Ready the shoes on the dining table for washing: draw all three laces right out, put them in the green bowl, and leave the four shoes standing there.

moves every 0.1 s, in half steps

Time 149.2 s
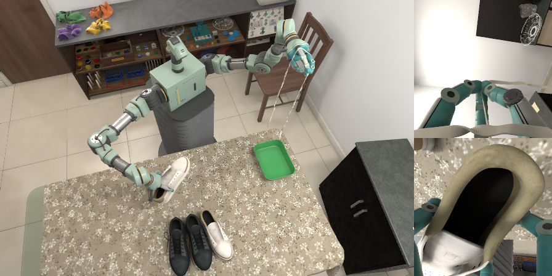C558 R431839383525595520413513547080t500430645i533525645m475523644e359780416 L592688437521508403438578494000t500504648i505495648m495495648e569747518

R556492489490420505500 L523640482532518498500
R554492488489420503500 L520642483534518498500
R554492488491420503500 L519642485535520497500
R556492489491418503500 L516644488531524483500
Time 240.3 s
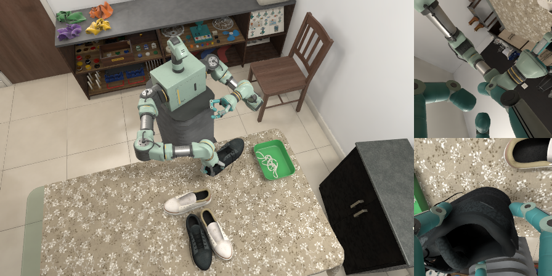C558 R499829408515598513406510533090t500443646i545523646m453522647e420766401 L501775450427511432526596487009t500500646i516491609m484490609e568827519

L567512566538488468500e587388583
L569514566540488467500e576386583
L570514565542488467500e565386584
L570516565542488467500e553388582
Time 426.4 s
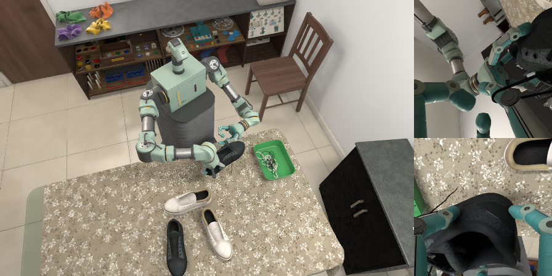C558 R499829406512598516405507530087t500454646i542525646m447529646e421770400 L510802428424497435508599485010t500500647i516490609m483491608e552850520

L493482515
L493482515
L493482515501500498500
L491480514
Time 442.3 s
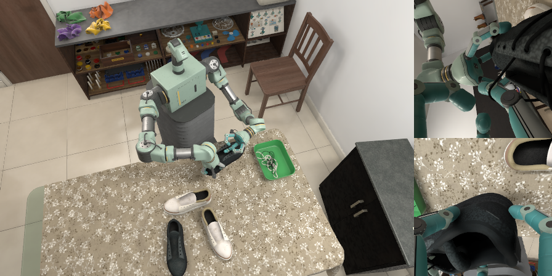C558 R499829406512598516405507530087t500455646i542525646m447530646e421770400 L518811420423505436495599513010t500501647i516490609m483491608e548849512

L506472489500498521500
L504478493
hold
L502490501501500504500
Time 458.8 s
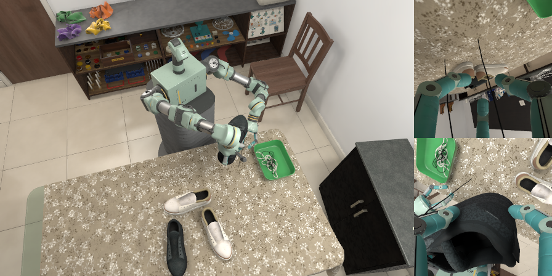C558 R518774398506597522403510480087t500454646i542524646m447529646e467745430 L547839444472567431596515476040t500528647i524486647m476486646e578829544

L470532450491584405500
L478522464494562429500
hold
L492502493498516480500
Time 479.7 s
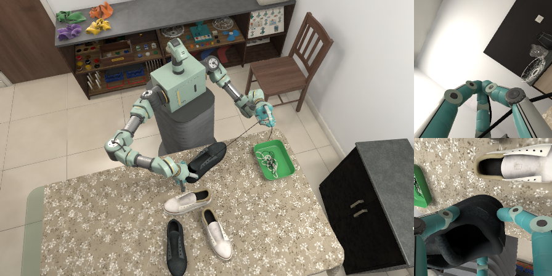C558 R467820388532592523408524530073t500454646i531513645m452527646e384773404 L566755424514470406416546473000t500505648i504496649m494497648e558836510

hold
hold
Rt499527493i489493496
hold
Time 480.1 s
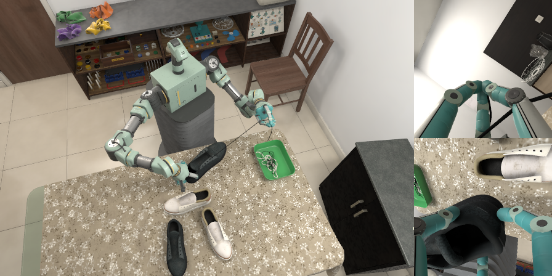C558 R467820388532592523408524530073t500454646i531513645m452527646e384773404 L566755424514470406416546473000t500505648i504496649m494497648e558836510

hold
Rt499527493m530478493
hold
hold
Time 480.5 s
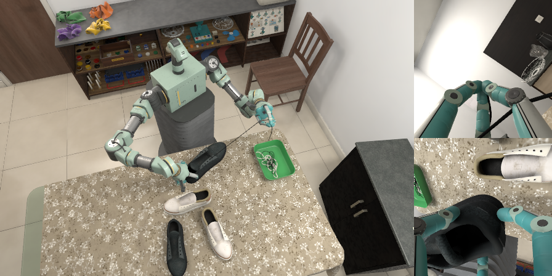C558 R467820388532592523408524530073t500455646i531513644m452527646e384773404 L567755424514470406416546473000t500505648i504496649m494497648e558836510

hold
hold
hold
Rt499526493i488492496m529478493
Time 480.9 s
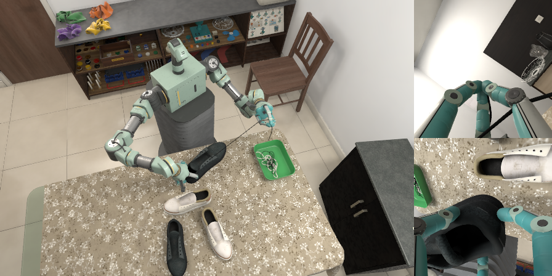C558 R467820388532592523408524530073t500455646i531513644m452527646e384773404 L567755424514470406416546473000t500505648i504496649m494497648e558836510

hold
hold
hold
hold
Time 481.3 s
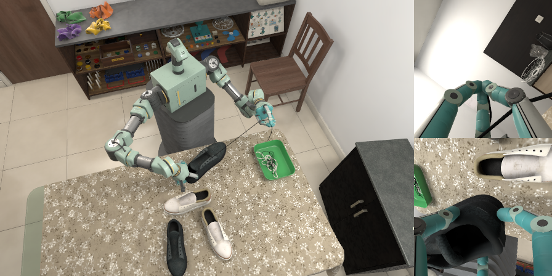C558 R467820388532592523408524530073t500455646i531513644m452527646e384773404 L567755424514470406416546473000t500505648i504496649m494497648e558836510

hold
hold
Ri487491496m528479493
hold
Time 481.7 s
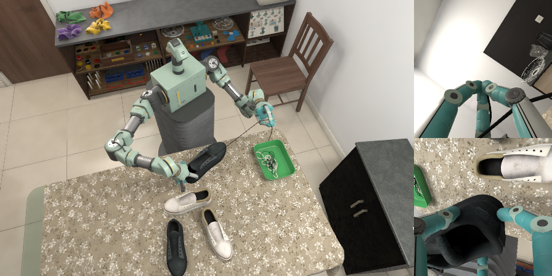C558 R467820388532592523408524530073t500455646i531513644m452527646e384773404 L567755424514470406416546473000t500505648i504496649m494497648e558836510

hold
hold
hold
hold
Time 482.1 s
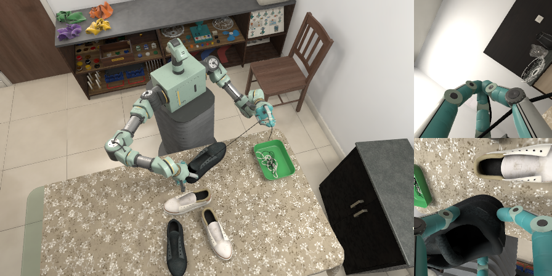C558 R467820388532592523408524530073t500455646i531512644m452527646e384773404 L567755424514470406416546473000t500505648i504496649m494497648e558836510

hold
hold
hold
hold
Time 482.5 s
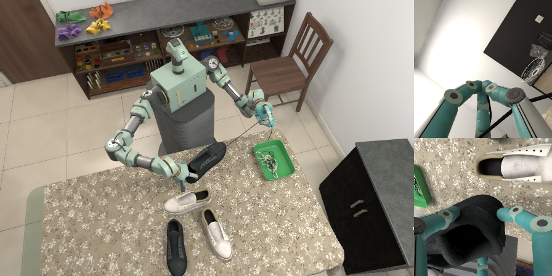C558 R467820388532592523408524530073t500455646i531512644m452527646e384773404 L567755424514470406416546473000t500505648i504496649m494497648e558836510

Rm527480494
hold
hold
hold
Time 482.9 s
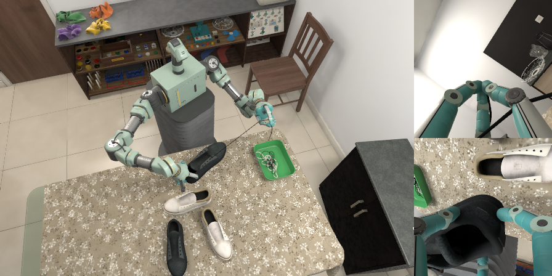C558 R467820388532592523408524530073t500455646i531512644m452527646e384773404 L567755424514470406416546473000t500505648i504496649m494497648e558836510

Ri486490495
hold
hold
hold
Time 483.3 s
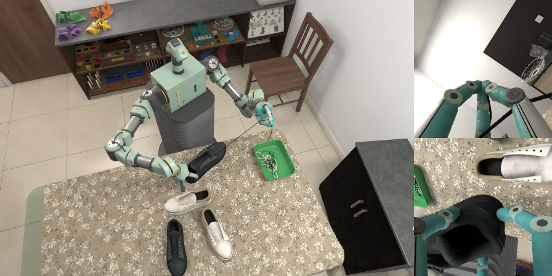C558 R467820388532592523408524530073t500455646i531512644m452527646e384773404 L567755424514470406416546473000t500505648i504496649m494497648e558836510

hold
hold
hold
hold
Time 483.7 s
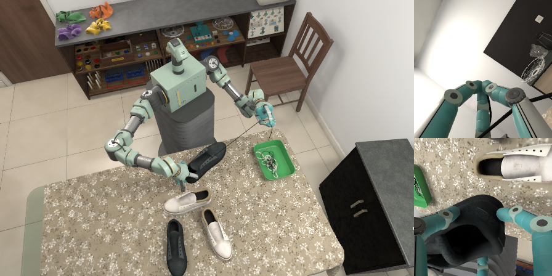C558 R467820388532592523408524530073t500455646i531512644m452527646e384773404 L567755424514470406416546473000t500505648i504496649m494497648e558836510

hold
R497498501 L504492506
R494498500 L508488509
R492498499 L511484510501500498500
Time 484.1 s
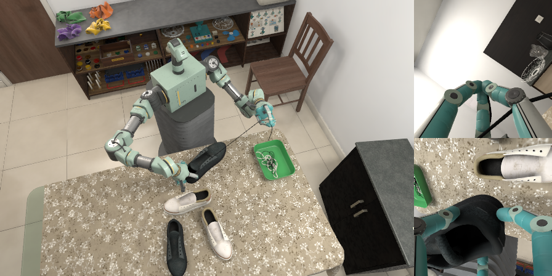C558 R467820388532592523408524530073t500455646i531512644m452527646e384773404 L567755424514470406416546473000t500505648i504496649m494497648e558836510

R489498501i486490495m526480494 L513482511
R489500501 L515480511503498499500
R487500500 L515478511
R488502498 L517478512503500499500
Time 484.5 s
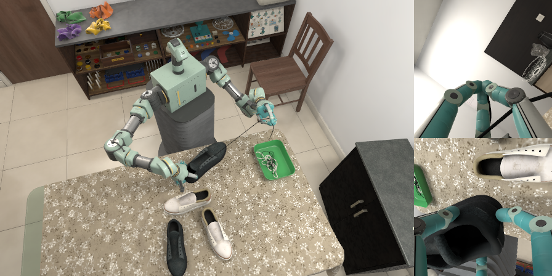C558 R466820388532592523408525530073t500454646i530512644m451525646e383773405 L568753425514470406416547472000t500505648i504496649m494497648e559834510

R486502498500500500500 L517478512
R486502498t500526494m528484495 L517478512503500497500
R486502498 L517476514
R484504497 L517476514
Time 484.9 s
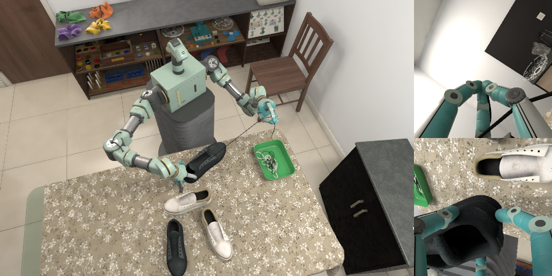C558 R465820388533591524408526530073t500453646i529511644m450525646e382773405 L569751426515470406417548472000t500505648i504496649m494497648e561832510

R484504497i489490495 L517476514503500499500
R484504497500498500500 L517476512
R484504497 L519476512503500499500
R484504497 L519476512
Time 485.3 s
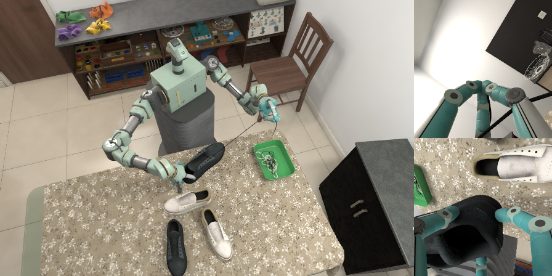C558 R463820387534591524408526530072t500453646i529511644m451525646e381774405 L571748426515471406417549472000t500505648i504496649m494497648e563830510

R484504497i489490495m528485494 L518476514503500497500
R482504496 L518474514
R482504496 L517474514
R482504496 L517474514
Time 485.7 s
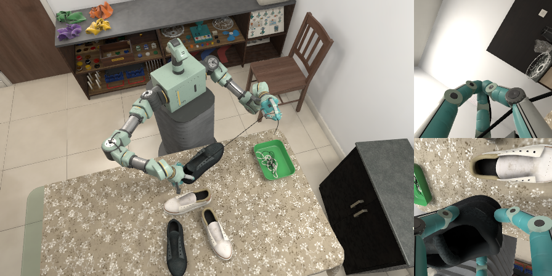C558 R462820387534591524408526529071t500454646i528510644m451525646e380774406 L572746427515471406418550471000t500505648i504496649m494497648e564827511

R484504497t500532491i480496492m535478489 L517474512503500499500
R484504497t500532491i485501496 L517474512503500497500
R482504496 L519472512
R482504496500500500500 L518472514
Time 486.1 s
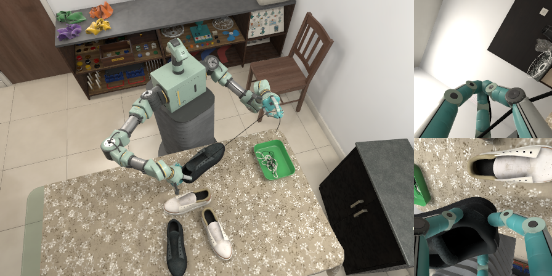C558 R460821386534591524408526529060t500460646i519506642m453527646e379775406 L574743428516471406419551471000t500505648i504496649m494497648e566824511

R482504496t500528492i488497495 L518472514503500497500
R482504496t500527492i489497495m534477489 L518472514
R480504496t500526492i491498496m533477490 L517472514
R480502496500498500500t500525493i492499497m532478491 L517472514505500497500
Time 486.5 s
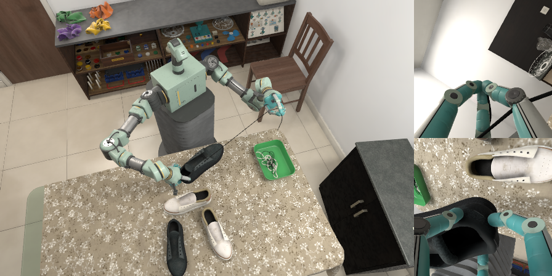C558 R458821385534591524408527530060t500460647i519506642m453527646e377775407 L575740429516471406420552471000t500505648i504496649m494497648e568821511

R481504494t500524493i493499497m531479491 L517472514
R481504494i494499498m530479492 L518470514
R480504496t500524493 L517470514503500499500
R480504496 L517470514503500497500
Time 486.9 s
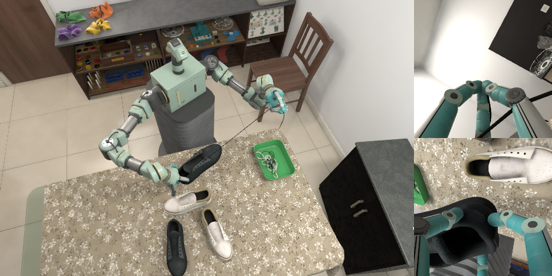C558 R456821384535590525408527529060t500459647i519506642m453527646e376776407 L577736430516472405421553471000t500505648i504496649m494497648e570817512

R480504496i494499498m530480492 L517470514
R481504494500500500500 L518468516503500497500
R480504496 L518468514
R478504495i495498498 L518468516503500497500
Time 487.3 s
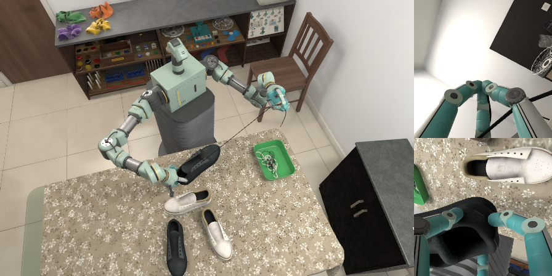C558 R454821383535590525408528529060t500459647i519506642m453527646e374776408 L578733431517473405422555470000t500505648i504496649m494497648e572814512

R478504495 L516466516
R478504495 L516466516503500497500
R478504495500498500500 L517466514
R478504495t500523494i495498498m528479493 L517464514503500497500
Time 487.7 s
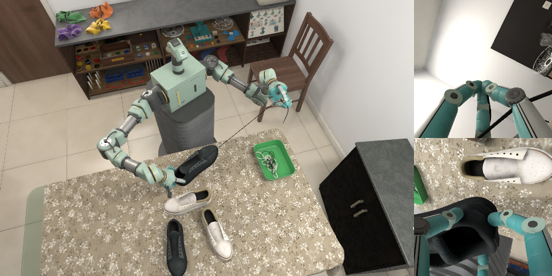C558 R451822382535590525408528529060t500460647i520505642m454527646e373777408 L580729432517473405423556470000t500505648i504496649m494497648e573810513

R477504495 L515464513505500497500
R477502495 L514464515
R477502493501500498500 L514464515505498497500
R475502492 L514460515503498497500
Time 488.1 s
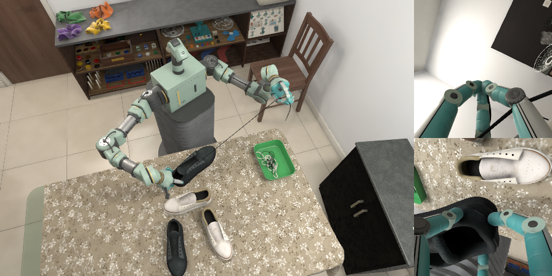C558 R448823381535590525408528529060t500459647i520505642m454527646e371777409 L582724433517474405424557471000t500505648i504496649m494497648e575805514

R475504492 L514460515503498497500
R473504493501498498500t500523493i496498498m527479493 L515458513503498497500
R473504493 L514458515503498497500
R473502493 L514456515503498497500
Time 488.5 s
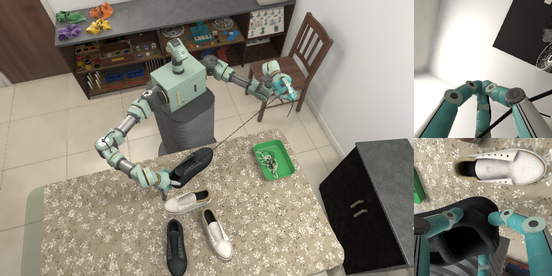C558 R445824380536590526409529528061t500460647i521505641m454528646e369778410 L583719434518475405425559470000t500505648i504496649m494497648e576799514

R471502493t500525492m527478493 L514454515504498495500
R471500493501498498500 L514452515
R469502492 L512450514504498495500
R469502492501498496500t500523493 L510448516
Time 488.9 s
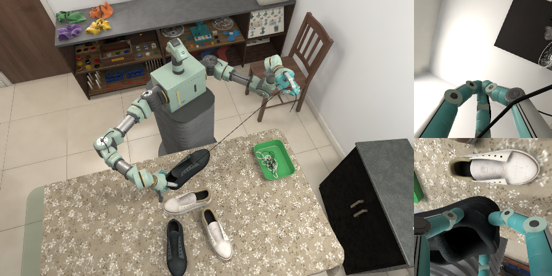C558 R441824378536589526408529528060t500460647i521505641m455529646e367779411 L585712436519476405427561470000t500505648i504496649m494497648e577792515

R467502491t500522494m526477493 L510446516504498495500
R465500491503500497500 L508446515506498496500
R465500491503500497500t500521494i496498499m524476493 L508442515504498495500
R464500488 L508440515504498495500
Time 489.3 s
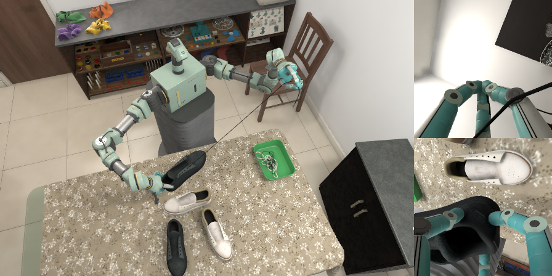C558 R436825377537589527409530528060t500461647i522505641m455529646e365780412 L586705437519477405428563471000t500505648i504496649m494496648e577784516

R460502487502498494500t500520494m523477494 L507436517504496495500
R456502486i497499500 L505428516504496495500
R451504484502498494500 L503420518504496493500
R444504484504500495500t500521494m523476494 L502412520506496494500e477412493
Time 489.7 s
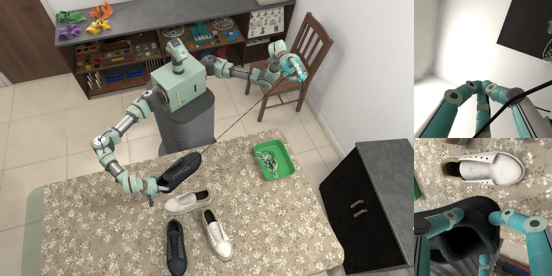C558 R431826374538588527409531527061t500461647i522505641m455529646e363781413 L587696439520479404431566471000t500505648i504496649m494496648e576774516

R437506480504500495500i496499499 L501404521507494492500
R431506478504498495500 L499392523507494492500
R424508475502498494500t500516495i493500498m522479495 L497384522507494492500
R418510474502498494500t500512497i492504499m520483495 L495376523507494492500
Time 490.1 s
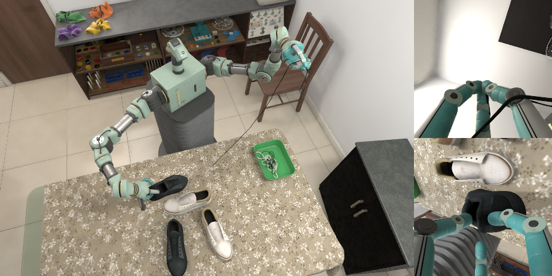C558 R420828370541587529410533527032t500477642i520505641m472511642e361782415 L588680441522482404435570472000t500505648i504496649m494496648e572758516

R416512473t500486504i512513505m497507504 L491374522507492492500
R420512474501498496500t500483504i515513506m492511505 L487378521505492491500
R433508478 L488398517505494491500
Rt500495501 L493434515
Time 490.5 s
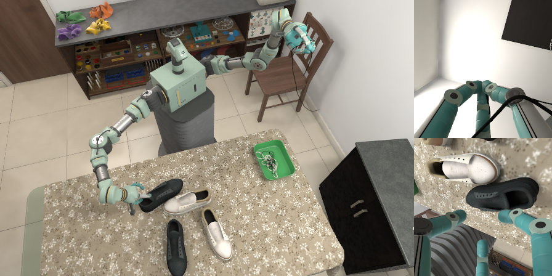C558 R408830366543585530410535527055t500463646i530517646m469518646e360782415 L586662444524484404439574472000t500505648i504496649m494496648e562738518

R480500496
hold
L503496505
R499498502500500500500
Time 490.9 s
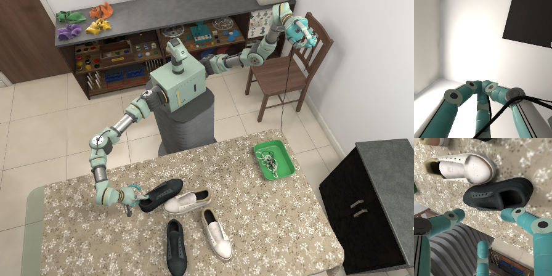C558 R405830365543585530410535526059t500462647i532518647m468519646e360782415 L586658444525485404440575472000t500505648i504496649m494496648e559733519

hold
hold
R501496504
hold
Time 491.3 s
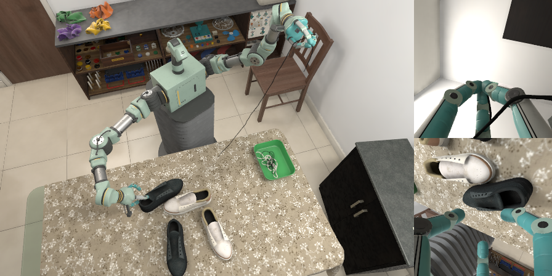C558 R405830365543585530410536527059t500462647i532518647m468519646e360782415 L586658444525484404440575472000t500505648i504496649m494496648e558733519

hold
hold
hold
hold
